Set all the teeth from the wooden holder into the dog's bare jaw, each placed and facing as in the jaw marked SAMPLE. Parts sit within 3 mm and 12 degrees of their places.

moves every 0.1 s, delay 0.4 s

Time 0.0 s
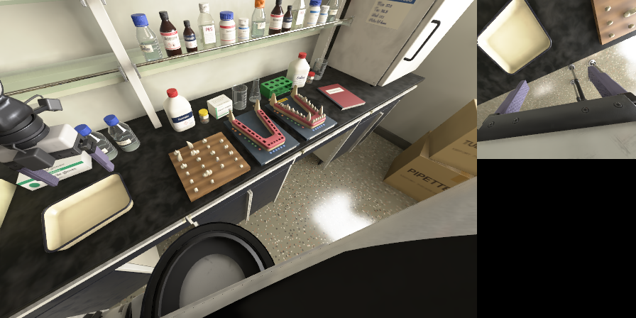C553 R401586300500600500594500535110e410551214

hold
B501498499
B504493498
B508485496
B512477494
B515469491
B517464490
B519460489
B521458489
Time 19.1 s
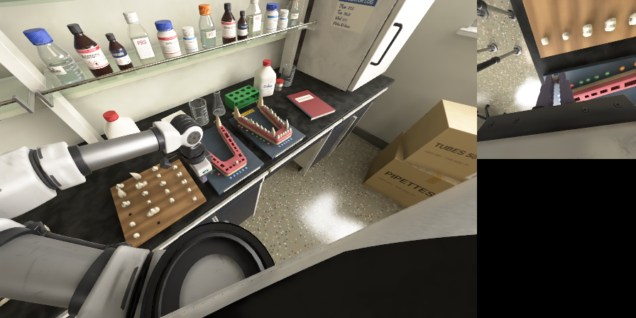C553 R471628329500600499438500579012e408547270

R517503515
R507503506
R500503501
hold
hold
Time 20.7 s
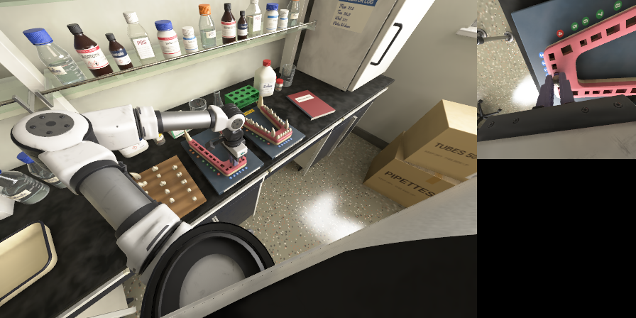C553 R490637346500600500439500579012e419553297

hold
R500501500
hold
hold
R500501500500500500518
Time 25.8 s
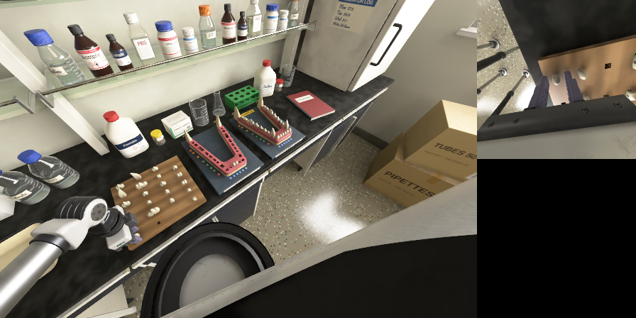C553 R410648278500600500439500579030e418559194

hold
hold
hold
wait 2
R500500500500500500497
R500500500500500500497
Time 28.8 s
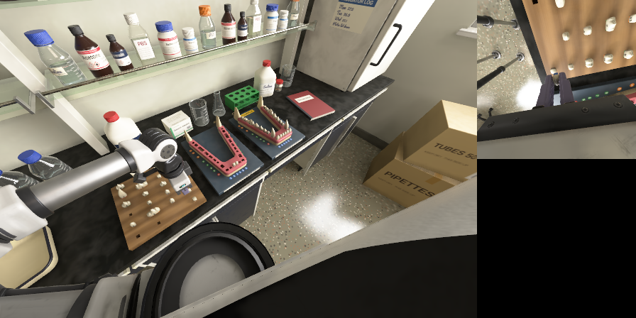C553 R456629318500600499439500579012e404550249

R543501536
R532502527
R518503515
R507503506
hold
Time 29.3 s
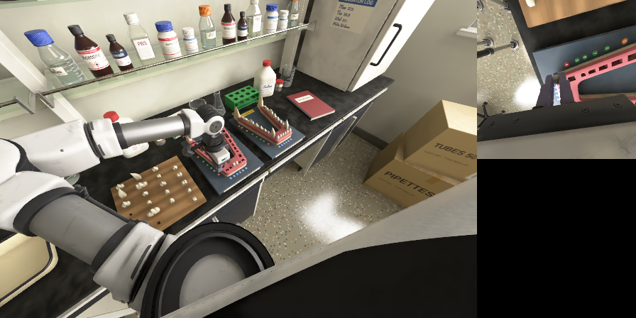C553 R482629340500600499439500579012e413550286

R499501500
hold
hold
R500500500
R500504500
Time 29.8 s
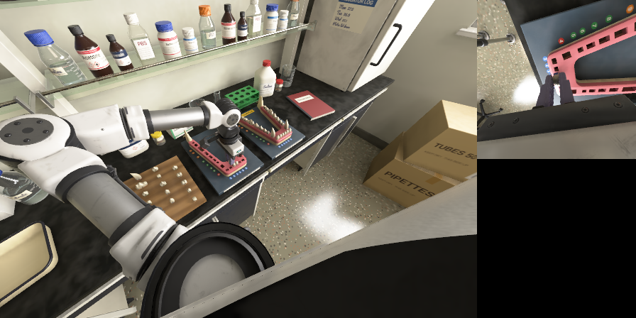C553 R487630344500600500439500579012e416551292

R501512500
R501517500
R500515500
R500511500
R500509499
R500508499
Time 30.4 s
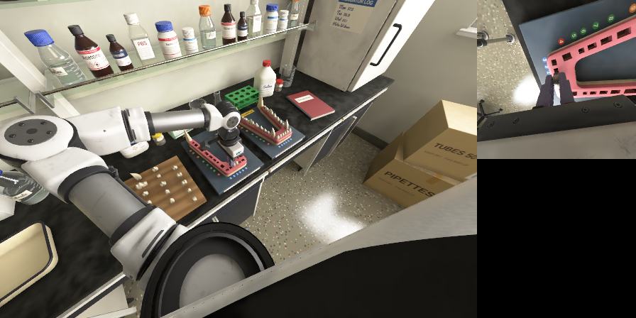C553 R487634344500600500439500579012e416553293

R499507500
R500506500
R500505500
R500503500
R500502500
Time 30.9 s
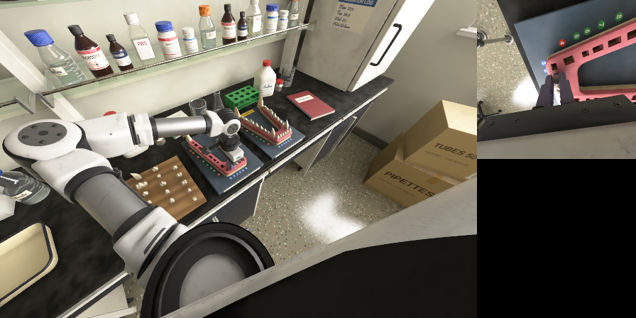C553 R487639344500600500439500579012e416555294

hold
hold
R500501500499500500518
hold
hold
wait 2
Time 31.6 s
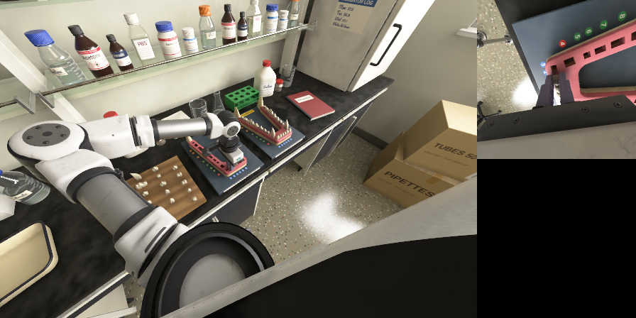C553 R487640344500600500439500579012e416556294

hold
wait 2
R500492500
R500484500
R499476500
R497476498
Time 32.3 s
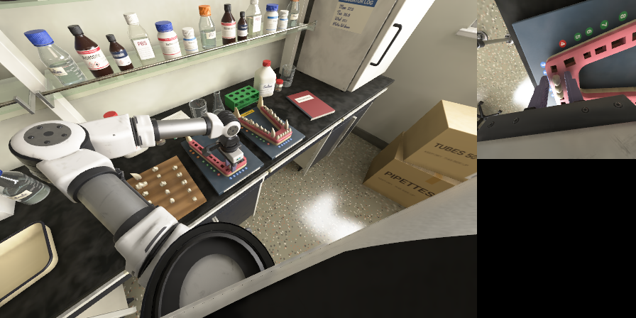C553 R487641344500600499439501579030e416556295

R487482491
R475492483
R458498473
R448500466
R441500461
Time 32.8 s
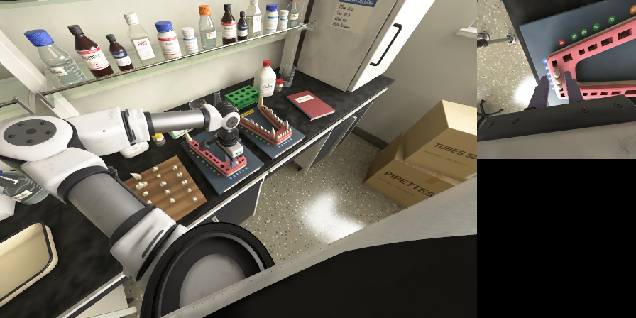C553 R485631342500600499439500579030e415551290

R440500460
R440500460500500500500
R440500460
R440500460
R439500460
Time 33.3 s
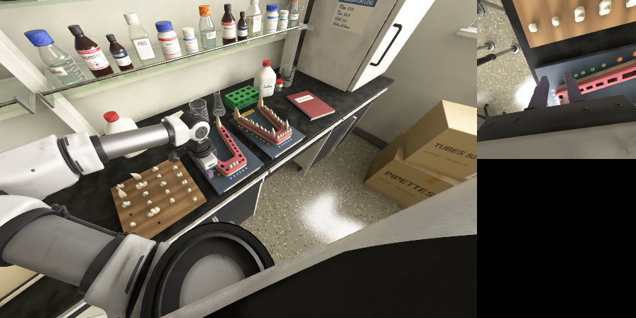C553 R460631326500600500439501579030e404550259

R439500460
R440501460e516510439
R441506460e517512448
R443513462
R453519469
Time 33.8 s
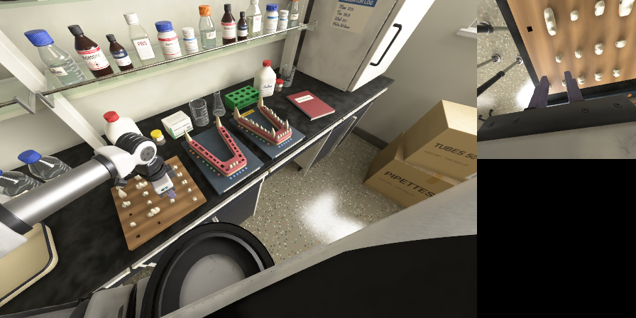C553 R430630306501600500439501579030e407552221

R466523477
R481520488
R492515495
R499508500
hold
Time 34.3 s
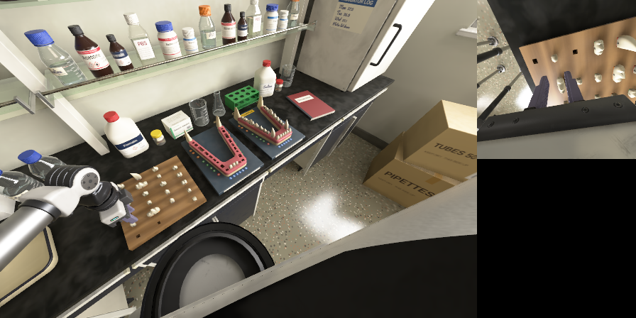C553 R405637289501600500439501579030e413558202

hold
R500500500
hold
R500503500
R500507500
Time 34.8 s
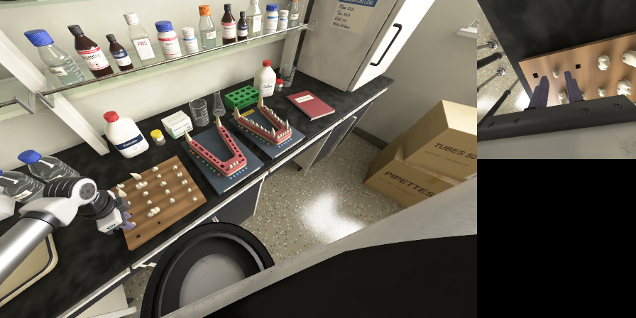C553 R403641287501600500439501579030e413560201

R500511500
R500513500
R500512500
R500509500
R500506500
hold
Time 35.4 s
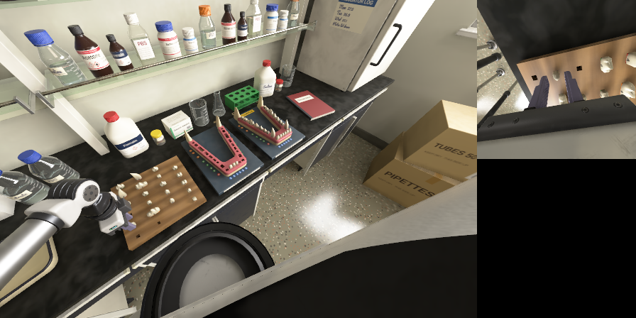C553 R403645287501600500439501579030e413562201

hold
hold
R500500500500499500479
hold
R500500500500500500500
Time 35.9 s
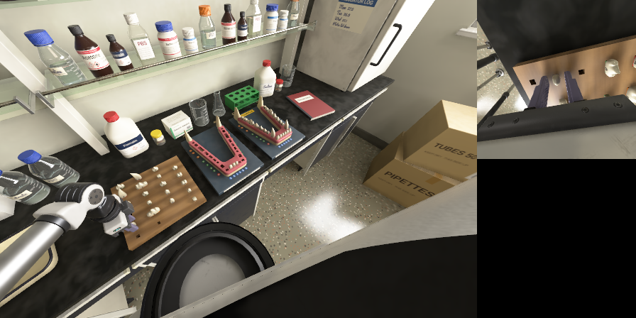C553 R403648287501600500439501579030e412564202

hold
hold
hold
hold
hold
R500491500
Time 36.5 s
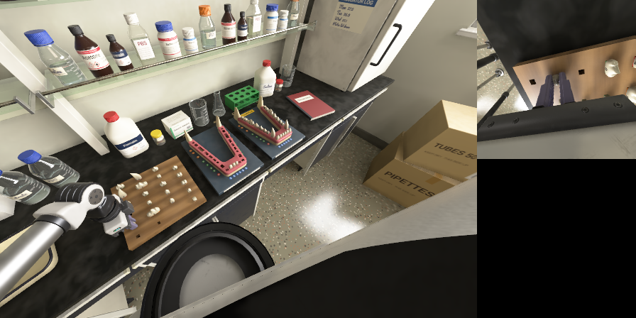C553 R403648287501600500439501579012e412564202

R500482500
R500470500
R503464502
R513463509
R525470517
R540482527
R550492535
R557499540
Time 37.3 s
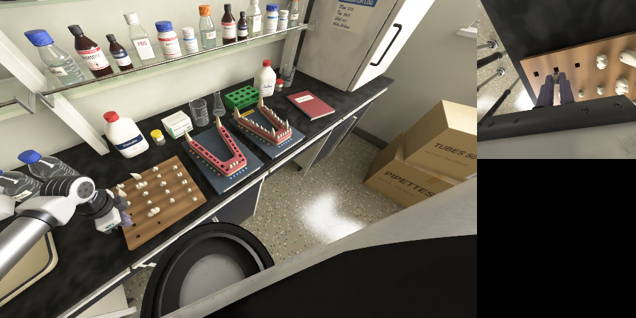C553 R404636288500600500439500579012e414556201

R559500540
R559500539
R559500540
R559501540
R559500540
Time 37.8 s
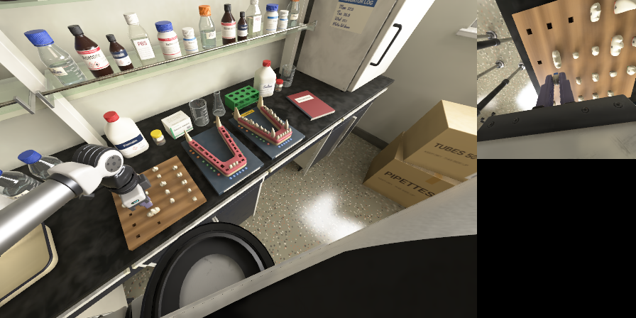C553 R429629305500600499439501579012e407551221

R558500540
R558500540
R558500539
R559499539
R558500539
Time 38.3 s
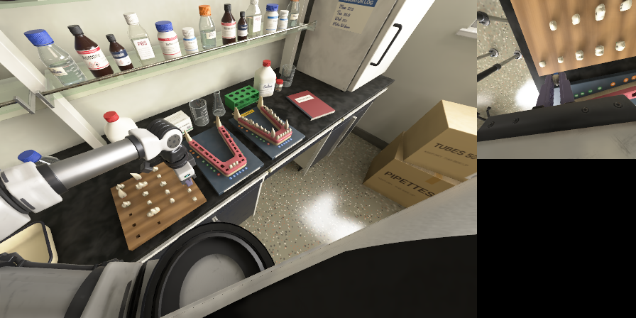C553 R458629325500600499439501579012e405548257

R555500537
R546501531
R534502523
R518504512
R507504505
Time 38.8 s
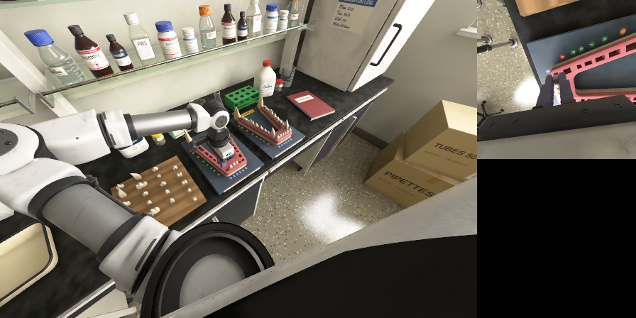C553 R484629343500600499438501579012e417549293

hold
hold
hold
R500509500
R500516500
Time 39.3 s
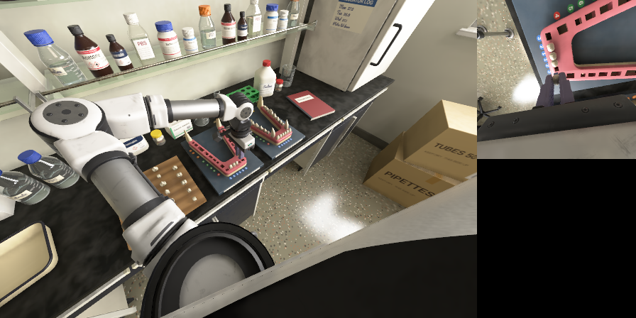C553 R496631351500600500439500579012e424550302

R500518500
R500513500
R500510500
R500508500
R500507501
R500507500
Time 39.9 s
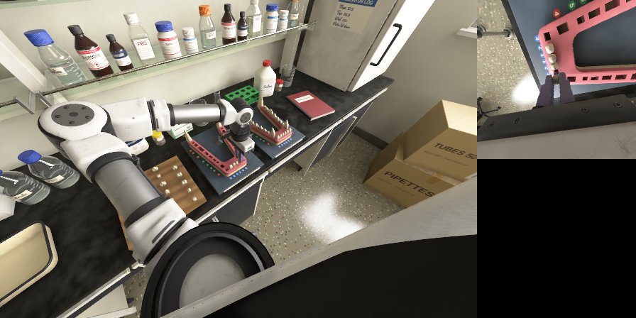C553 R496636351500600500439500579012e424553304

R500506500
R500504500
R500502500
hold
hold
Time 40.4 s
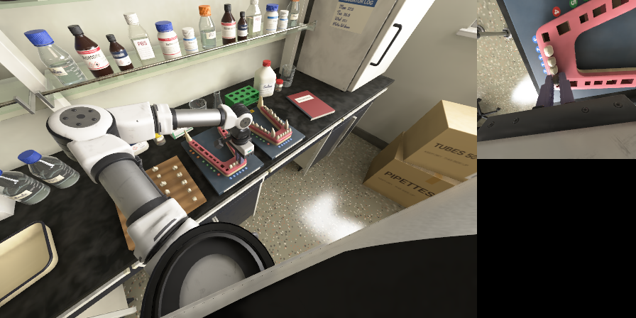C553 R496640351500600500439500579012e424555305

R500501500500500500518
hold
hold
hold
hold
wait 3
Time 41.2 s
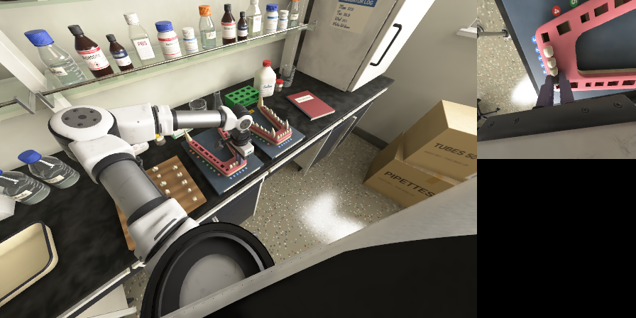C553 R496641351500600500439500579023e424555305

hold
R500493500
R500486500
R500481500
R499482500
R496488497
R489495493
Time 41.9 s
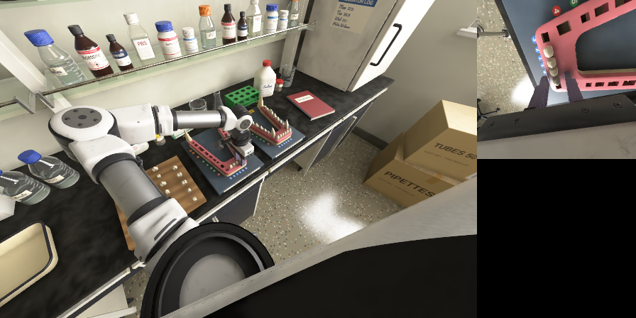C553 R496638351500600500439500579030e424554304

R474499483
R459500475
R448500467
R443500464
R441501462
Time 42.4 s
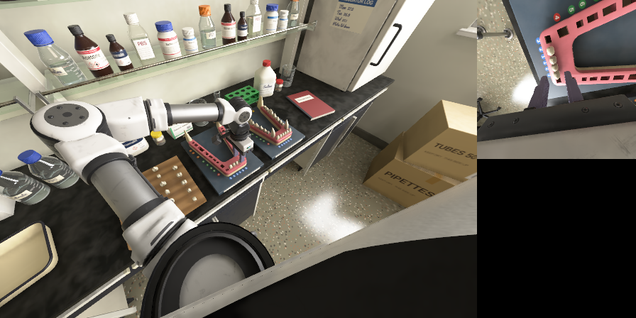C553 R493633350500600500439500579030e421551298

R441501462e476501426
R441500462
R441500462
R441502463
R444506464
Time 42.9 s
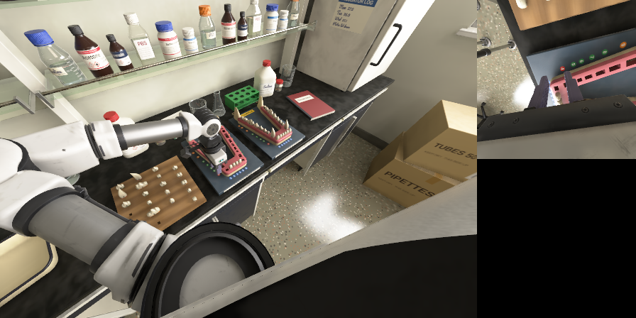C553 R467633332500600500439500579030e406549266

R454512470
R466516478
R481516489
R492513496
R499508500
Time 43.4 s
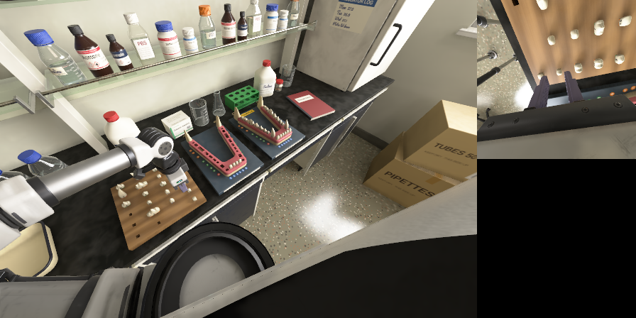C553 R439634314501600500439500579030e404551232

R500503500
hold
hold
hold
R500506500
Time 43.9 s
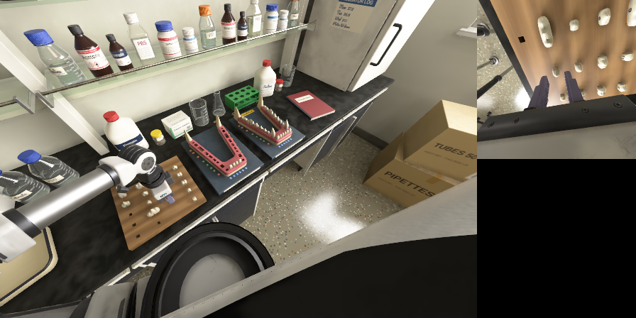C553 R432641309501600500439501579030e404554229

R500512499
R500515499
R499513500
R500510500
R500508500
hold
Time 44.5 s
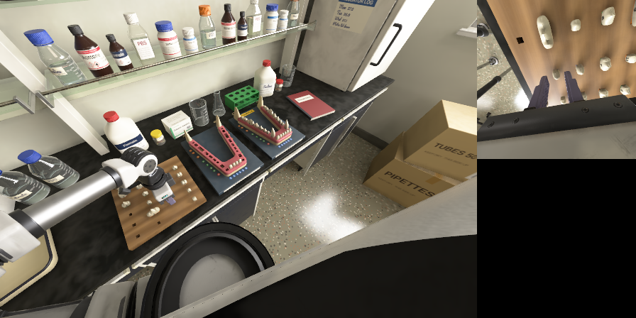C553 R432644309501600500439501579030e404556229

R500502500
hold
R500500500500500500479
hold
hold
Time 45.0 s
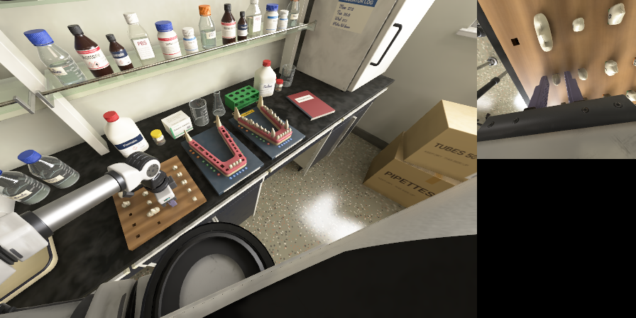C553 R432648309500600500439500579030e403557230

hold
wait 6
R500492499
R500482500
R501470500
R503465502
